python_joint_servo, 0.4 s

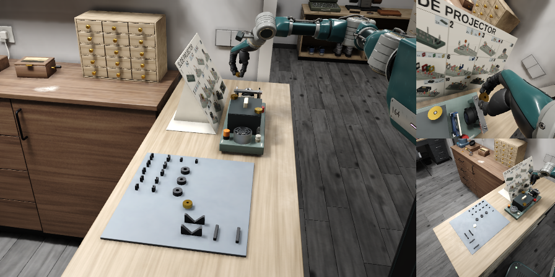R joints 105 105 -103 100 56 -71 59, 380 -629 185, 1 1 -100, 51 -86 0, 17, tips 15 29 124, 24 59 125, 6 64 125, -10 43 56, -22 42 51. Torso joints 771. Base. Camera 672 781 695, -11 -87 -49, -99 12 2
arm.servo_j([1.838, 1.837, -1.792, 1.753, 0.971, -1.245, 1.036])
arm.gripper.move(0.017)
arm.move_thumb(0.015, 0.029, 0.124)
arm.move_index(0.024, 0.059, 0.125)
arm.move_middle(0.006, 0.064, 0.125)
arm.move_ring(-0.010, 0.043, 0.056)
arm.move_little(-0.022, 0.042, 0.051)
torso.move(0.771)
base.move(0.000, 0.000, 0.000)

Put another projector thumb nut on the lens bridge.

arm.servo_j([1.802, 1.843, -1.843, 1.711, 0.957, -1.146, 1.046])
arm.gripper.move(0.002)
arm.move_thumb(0.016, 0.039, 0.121)
arm.move_index(0.023, 0.057, 0.124)
arm.move_middle(0.006, 0.057, 0.122)
arm.move_ring(-0.011, 0.042, 0.056)
arm.move_little(-0.021, 0.041, 0.052)
